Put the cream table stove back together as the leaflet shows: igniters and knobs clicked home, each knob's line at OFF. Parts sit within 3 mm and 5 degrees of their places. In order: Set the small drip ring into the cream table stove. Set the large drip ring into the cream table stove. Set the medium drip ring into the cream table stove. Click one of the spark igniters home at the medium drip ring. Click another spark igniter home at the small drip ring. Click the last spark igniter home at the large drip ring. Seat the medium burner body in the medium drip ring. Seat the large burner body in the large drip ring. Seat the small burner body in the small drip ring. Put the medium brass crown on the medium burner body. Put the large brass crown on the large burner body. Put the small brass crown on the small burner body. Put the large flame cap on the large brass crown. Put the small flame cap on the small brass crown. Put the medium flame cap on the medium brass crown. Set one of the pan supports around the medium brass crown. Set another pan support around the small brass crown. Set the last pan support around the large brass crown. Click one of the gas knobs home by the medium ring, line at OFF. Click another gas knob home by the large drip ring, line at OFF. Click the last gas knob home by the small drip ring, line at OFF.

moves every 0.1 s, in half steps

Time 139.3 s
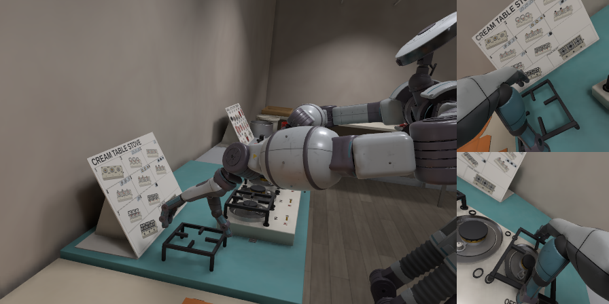C514 R549602608499600500403499524119t522477647i531636650m506636652e633553703 L489611479499600500597501476119t522531641i530353642m505353644e602526403

R499498502496500502500 L501508503501502498500
R499502502496500502500 L501510503
R499504502 L500510500
R500506500 L500510500
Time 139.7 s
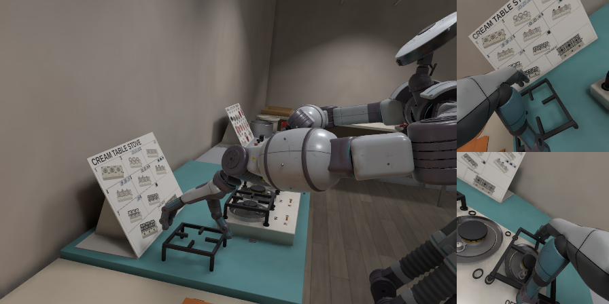C514 R549604609497600498403498524119t522477647i531636650m506636652e634554704 L489613479500600501597501475119t522531641i530353642m505353644e602526403

R500504500 L501512498
R500504500 L500512500
R500504500e502496501 L500510500
R500506500e502496501 L500510500
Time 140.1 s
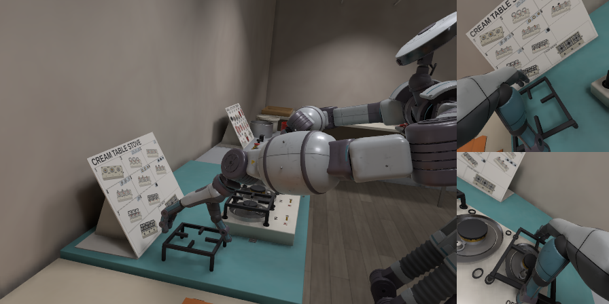C514 R549605609497600498403498524119t522477647i531636650m506636652e635554704 L489615480499600501597501475119t522531641i530353642m505353644e601527403

R500506500 L501510498
R503506499t499520505 L503514499t500496503i500503503m500504503
L500510500t500493504i500507505m500507505
L500508500t500490506i500510507m500510507
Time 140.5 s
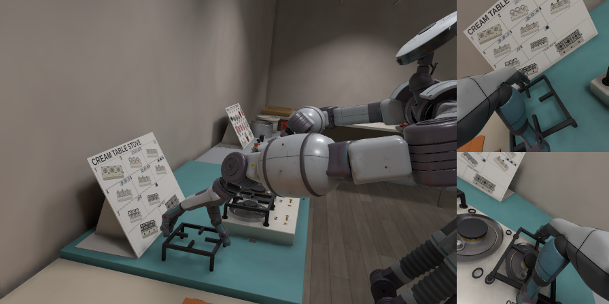C514 R549606609497600498403498524119t522477647i531636650m506636652e635554704 L489618479500600501597501475119t521527644i530358646m505358647e601527404

Lt500490506i500511507m500511507
Lt500495503i500505503m500505503
Lt500501498i500504501m500501499
Lt501492501i500510503m500504499
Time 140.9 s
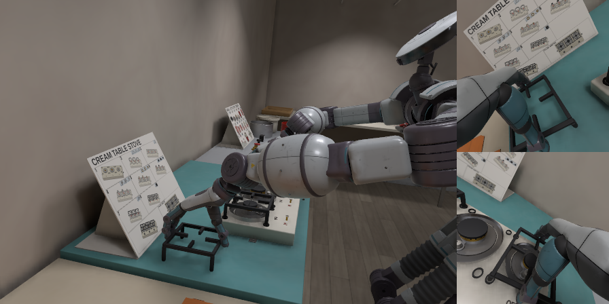C514 R549606609497600498403498524119t522477647i531636650m506636652e635554704 L489618479499600501597501475119t521525646i530362649m505362650e601527404

Lt501481505i500517505m500509501
Lt501476506i500518505m500510501
R500504500t501517504i499482505m500490501 L500498500t500476506i499521506m500512503
Rt499505502i499494502m500497501 L500488500t500475506m500513503
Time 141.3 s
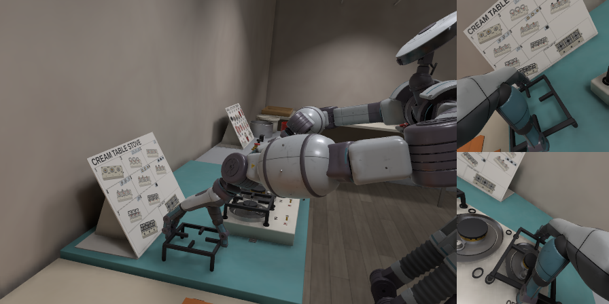C514 R549606609497600498403498524119t522477647i531637650m506636652e635554704 L489618479499600501597501475119t522522647i530363649m505363651e601527404

R500500500t500499500i500501500m500501500 L501470503
R500500500t500499499 L501440506
Rt500499499i500500499m500500499 L504412515
Ri500500499m500501499 L517394536e509474494
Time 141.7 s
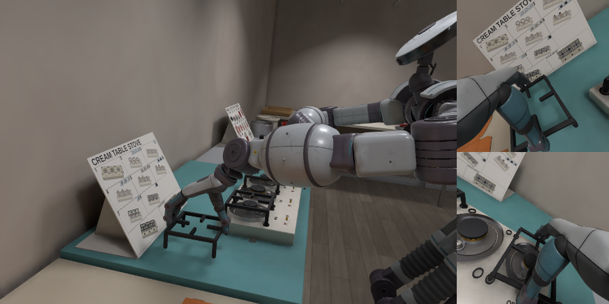C514 R549606608497600498403498524119t521474646i530639649m506638651e635554704 L490606481499600501597501475119t522522647i530363649m505364651e603526402

Rt498498498i500502498m500503497 L531394560e500470500
Rt500494495i500508494m500509493 L544400584
Rt502492494m500508494 L555414603
R500494500t500497497i500504496m500505496 L560436614
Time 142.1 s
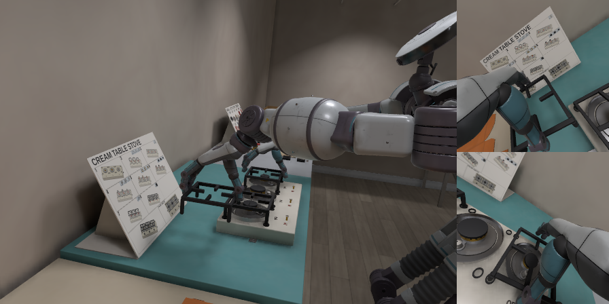C514 R549606608497600498403498524119t522470642i530645644m506646645e635555704 L499587498499600501597502475119t523522647i530363649m505364651e602521403

R500490500t500502501i499496502m500497502 L562464618t498476505i500522506m501512502e461482529
R502480501t499505504i499492506m500492505 L563486616e451484537
R501468503t500508506i500489508m500489507e498482506 L561492617e445486542
R509458508500498500500t500511507i500489507m500489507 L563500613e443494548
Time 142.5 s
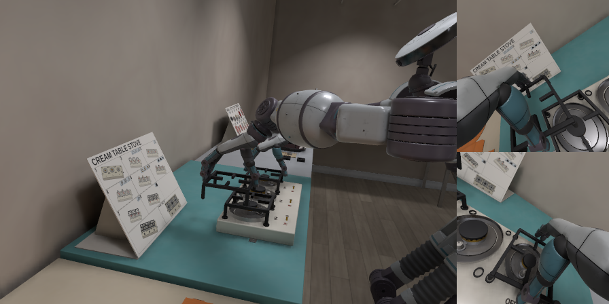C514 R549602609497600498403498524119t521476646i530637650m506637651e634554704 L512585521499600501597501475119t522522647i530363649m506363651e593519410

R507434515t500509505i500489505m499500500 L559488616500500500500e439488553
R522462525499496497500t500506503i500489503 L565498615e433488566
R525478534501494498500t500506503i500489502 L562494615e433490570
R525488541500494500500t500507503i500492501 L561490617t497476505e431488579
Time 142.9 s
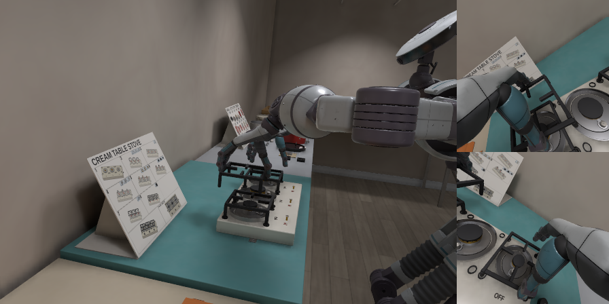C514 R553594614497600499402498521119t521485651i530623654m505639650e639546708 L525584544499600501597501476119t522522647i530363649m506363651e581516422

R531504540499494497500t500510502i500492500m500501499 L564504612e431492586
R529498542501494498500t500511501i500491500 L558502610e433492595
R528498541500494500500t500509501i500490500 L554508602e438500594
R531502540501494498500t500508500i500490500 L545534579e451514578
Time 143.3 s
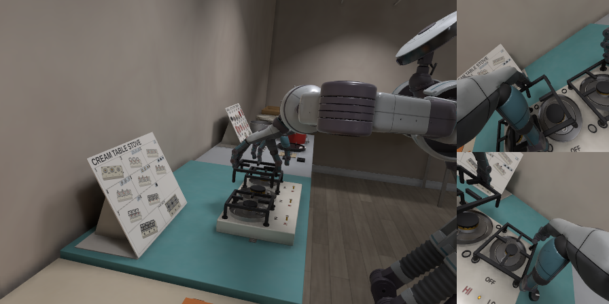C514 R559594622498600498401498517108t521497653i530611654m505639649e650545714 L537587565500600501597501476119t521522647i530363649m506363651e567516440

R529498542501494498500t500509500i500489500 L530548555e466524557
R529496539500494500500t500511500i500489500 L515560527e481532535
R531502540500494500500t500511500i500489500 L507566507e490536518
R528498541500494500500t500511500i500489500 L501548498e497522508
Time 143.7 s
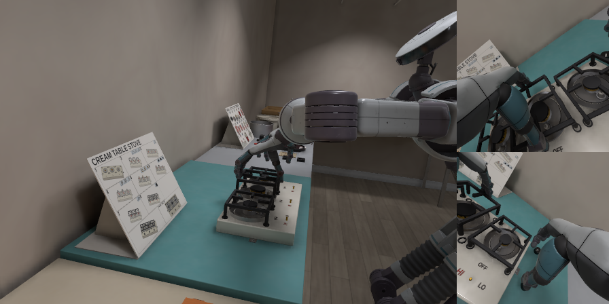C514 R565594631498600499401498513089t521510653i530598654m505640649e662542719 L540599571500600501597500476119t521522647i530363649m506363651e562521449

R529506542501494498500t500511500i500495500 L501530498
R529520542499494497500t500511500i500495500
R528538541501494498500t500509500i500497500 L500500500t499476505
R524562536t500507500 L500496500499500502500
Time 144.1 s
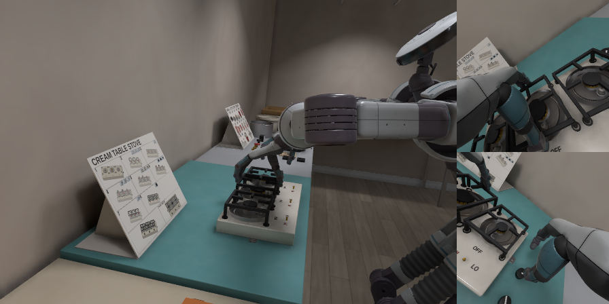C514 R571599639499600500400499508073t521522653i530591654m505640649e675540722 L540602571500600501597501475119t521522647i530363649m506363651e562523449

R521580526500496500500t500501499i500496499m500497501
R513582516t500495500i500499500m500499501
R508574510t500498500m500496503e511516498
R502552504t500501500m500494504
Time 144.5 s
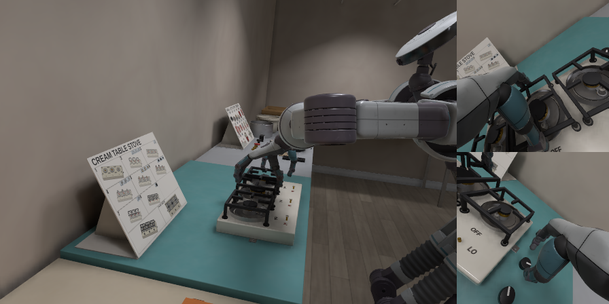C514 R573615642500600500400500507073t521520653i530590654m505637651e680544722 L540602571499600501597501475119t521522647i530363649m506363651e562523449

R502532501t500501500i500501500m500491504
R501516498t500501500m500489503
Rt500501500m500489501 Lt500476505
Rm500490500
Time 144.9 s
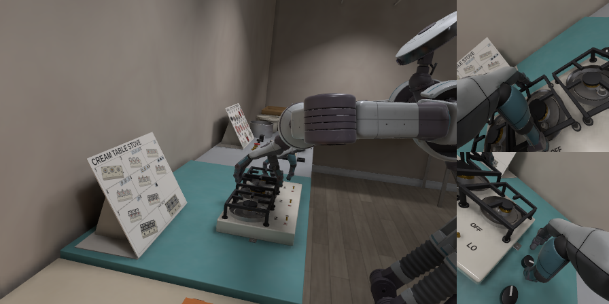C514 R573618642499600500400500507065t521522653i530591654m506624654e680545722 L540602571499600501597501475119t521522647i530363649m506363651e562523449

Rm500491500
Rt500501500m500490500
Rt500501500m500489500
Rt500502500m500489500
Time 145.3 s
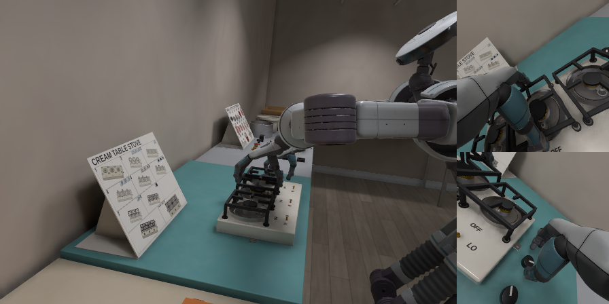C514 R573618642499600500400499507058t521523653i530591654m506611654e680545722 L540602571499600501597501475119t522522647i530363649m506363651e562523449

Rm500489500
Rt500502500m500489500
Rm500489500
Rm500489500
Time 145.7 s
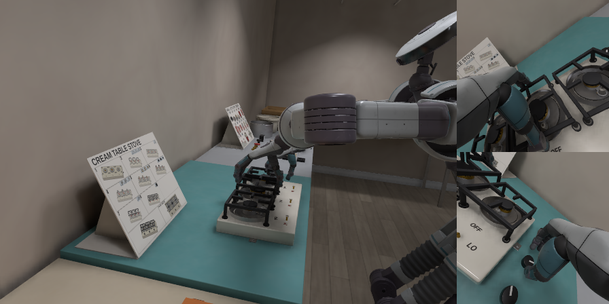C514 R573618642499600500400499507049t521525653i530591654m506598654e680545722 L540602571499600501597501475119t522522647i530363649m506363651e562523449

Rt500506499i500495499m500499500
Rt501517497i500488498m500498499
Rt500499500i500501500m500499500 L501500498
Rt500499501i500502501m500498501 L501502498
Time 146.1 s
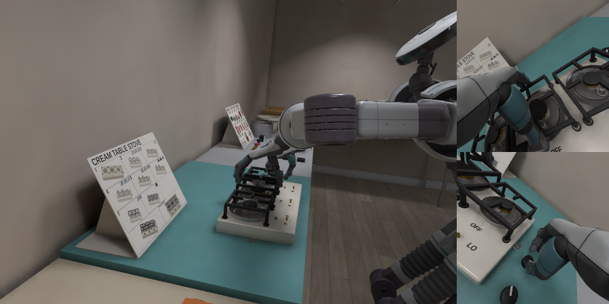C514 R573618642499600500400499507037t522532652i530586654m506594654e680545722 L540603570499600501597501475119t522522647i530363649m506363651e562523449

Rt499490502i500508502m500496501 L501504498
Ri500503501 L500504500
L502506501
L502506501
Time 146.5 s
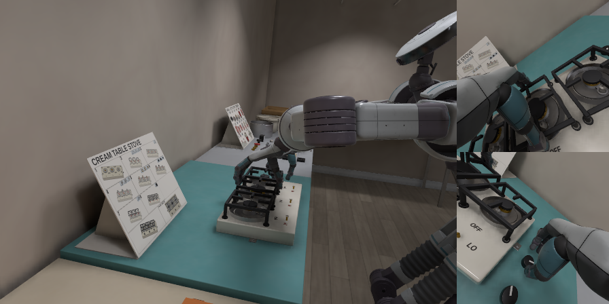C514 R573618642499600500400499507045t521525654i530590655m506591655e680545722 L540604570499600501597501475119t522522647i530363649m506363651e562525449

L500506500
L500506500
L500506500
L502506501
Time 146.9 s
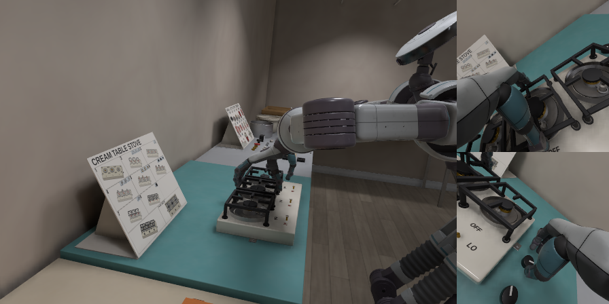C514 R573618642499600500400499507045t521525654i530590655m506591655e680545722 L540606570499600501597501475119t522522647i530363649m506363651e562526450

hold
L501502498
hold
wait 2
R499506502 L500504500t500482505i499515505m500509502
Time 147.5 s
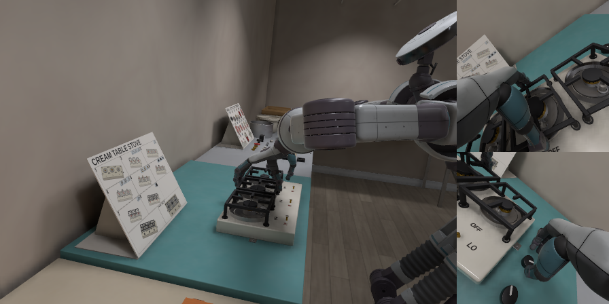C514 R573618642499600500400499507045t521525654i530590655m506591655e680545722 L540606570499600501597501475119t522522647i530363649m506363651e562526449

R501514503499498497500 L500502500t500495502i500504502m500503501
R502524501 Lt500501500i500500499m500499500
R500530500500500500500t501503500i500497500m500498500 L500502500t500501499i500500499m500500499
R498526499t501507500i500493500m500495500 Li500500499m500500499
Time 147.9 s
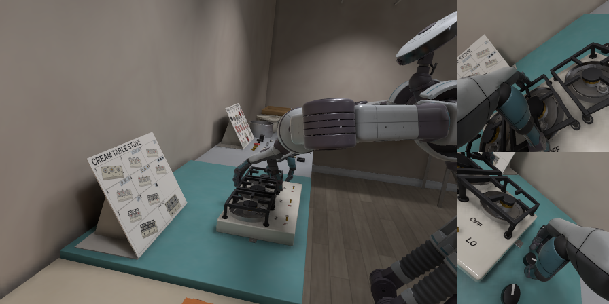C514 R573623642500600500400500507043t521527654i530589655m506590654e680547721 L540606570499600501597501475119t522524646i531361648m506361651e562526449

R500518500t500510500i500490500m500492500 Lt499501499m500499499
Rt500511500i500489500m500490500 Lt505504498i500497499m500497498
Rt500505500i500493500m500495500 L500498500t503507495i500494496m500492494
Rt500499499i500499499m500495500 L500494500t501506496i499493495m500494495
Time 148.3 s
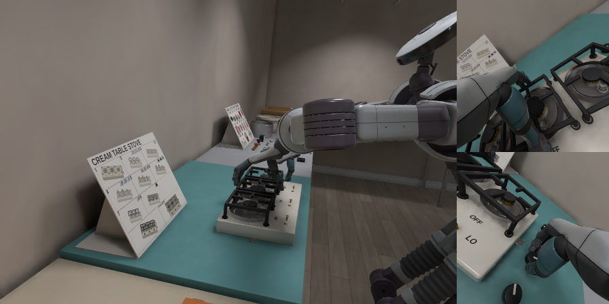C514 R573624642500600500400500507028t521533654i530582656m506581655e680548721 L540606570499600501597501475119t526528644i531357645m506356647e562526449

Rt501507498i500492498m500498499 L500490500t496500500i499504502m500504502
Rt502520495i500486496m500495498 L500480500t496492505i499510506m500511507
Rt503531491i499479494m500492497 L498470499t498488507i500513508m500512507
Rt504535488i499477492m501491496 L493456493500504500500t500488506i500512506m500511505e507470486
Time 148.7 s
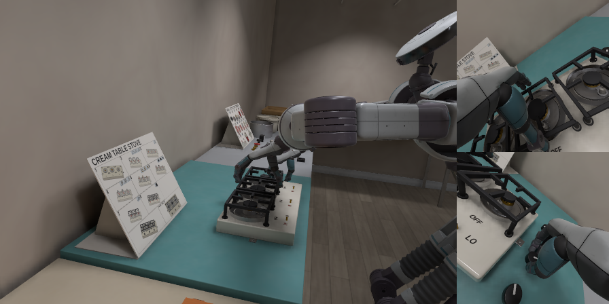C514 R573624642500600500400500507024t520535653i530581655m505579654e680548721 L540602570499600501597501475119t521521648i530365651m506366652e562525449

R500498500 L487452484500508500500t500493504i500511505m500498498e515464471
R500486500t505532489 L476462471500514500500t500496502i500510503
R499470497t505530490 L469482464501518498500t500495502i500508501
R499442497t504529491i499478493m500492497 L463496455501518498500t500493502i500508500
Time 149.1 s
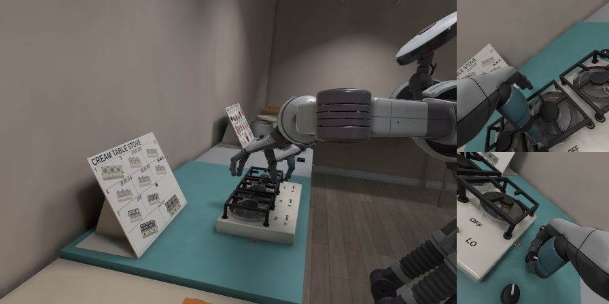C514 R573620642500600500400500507024t521535653i530580655m506579654e680547721 L535595565499600501594501465119t521514651i530378654m506362650e566520441

R498420496t504528491i499479493e501468506 L461498454501520498500t500491502i500508500
R498406489500496500500t504527491i499480493e494460505 L461500454500520500500t500492501i500510500m500499500
R498404474498492499500t504526492i499480494m501493498e484470501 L461498454500520500500t500493501i500511500
R496414446499484497500t504525492i499481494e461482497 L461502454500520500500t500492500i500511500
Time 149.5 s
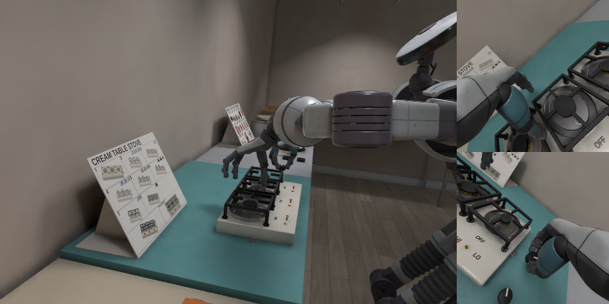C514 R573602639500600499400500503024t521535653i530581655m506579654e680541722 L527595555500600500588500452107t522504653i529391654m506361650e573520431

R492426417501474498500 L458498455500520500500t500491500i500511500
R488456390501466498500 L460502453501522498500t500489500i500511500e530494463
R487480377500462500500t503524493 L460500453503522499500t500489500i500511500e529492469
R486494372498460499500 L458498455503520499500t500489500i500510500
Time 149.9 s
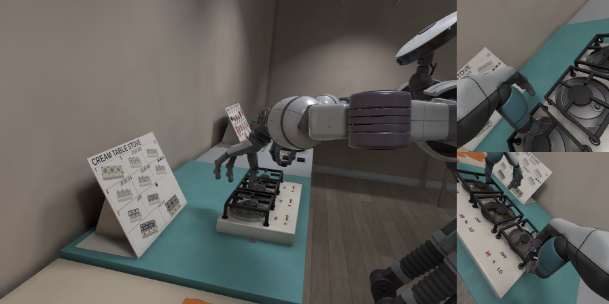C514 R570593617500600500402500479024t521535653i530581655m506579654e664541719 L519596546500600500580500439088t522491653i529404654m506361650e579518424

R489498371498458499500i500481494m500494497 L460498456500520500500t500489500i500505500
R489502371498458499500e394522454 L463500455500520500500t500490500i500504500
R488500373499460502500e394516447 L461498454500520500500t500491500
R488498373499460502500e394512439 L461498454501520498500t500492500
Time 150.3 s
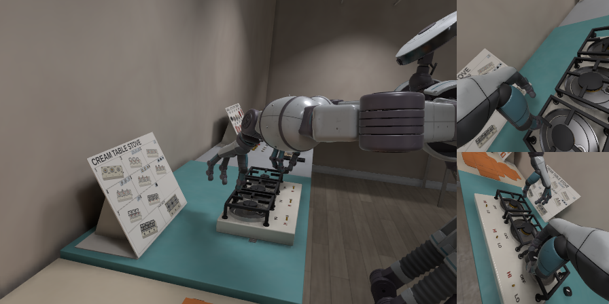C514 R568593591500600500412500452024t521535653i531580655m506579654e641545710 L511595537500600500570500429073t522479653i529409654m506361650e583518419

R489498371498460499500e395512433 L460498456501520498500t500501500i500502500m500502501
R489502371498460499500e397512424 L465502459500520500500t500492499i500509499m500507503
R488502373497460501500e403510422 L467500463500516500500t500503500i500499500m500503502
R488500373499460502500e407508417 L478502473500512500500t500499500m500504503
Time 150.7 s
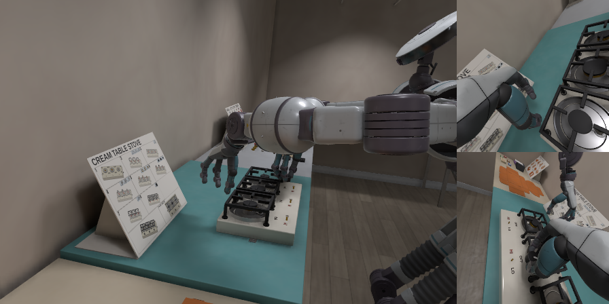C514 R565594565501600500429500430024t521535653i531580655m506579654e620547695 L503595529501600500560500420066t522476653i529413654m506366652e584519418

R489498374499460502500e411506410 L485500483500508500500t500501500m500505502
R490502372498460499500e415506405 Lt500499500m500509502
R489506374498460499500t504524493i498481494e420506401 L498500496m500511501
R488520376497460501500e429512398 Lt500499500m500510501
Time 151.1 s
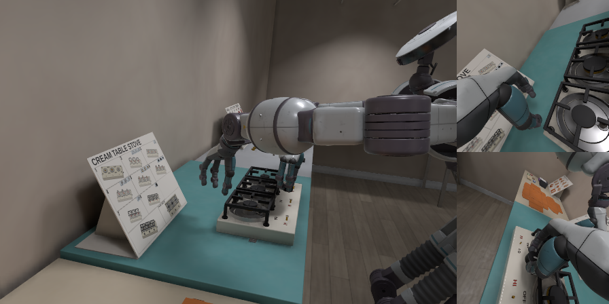C514 R563594539501600501452501412024t521535653i531580655m506579654e602548676 L502596528501600500558499419063t522476653i529409654m506376654e585519417

R489534386497462501500 Lm500510500
R493552408497470501500 Lm500510500
R495558436499480502500 Lt500499500m500511500
R497550466499490502500 Lm500511500
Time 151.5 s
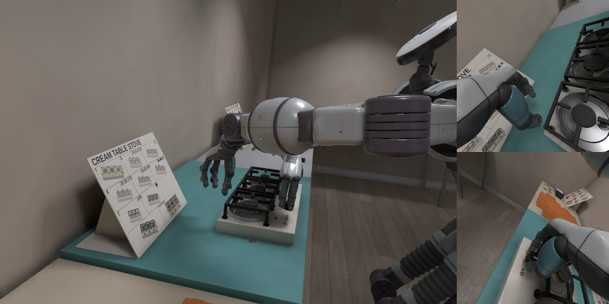C514 R561604522501600501469501405024t521535653i530581655m505579654e592553659 L502596528501600500558500419056t522476653i529409654m506389654e585519417

R498534489 L501498503m500511500
R500516500 Lm499511500
Lm499511500
Lm500511500
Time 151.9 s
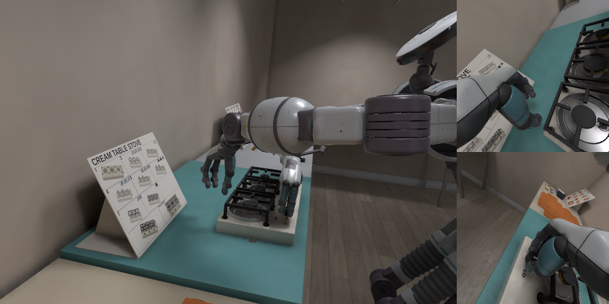C514 R561607521500600500470500405024t521535653i530581655m505579654e592556657 L502595528500600500558500419049t522475653i529409654m505402654e585519417

Lt500492499i500506499m500501500
Lt501480496i500514498m500503499
Lt500501500i500499500m500502500
Lm500505500
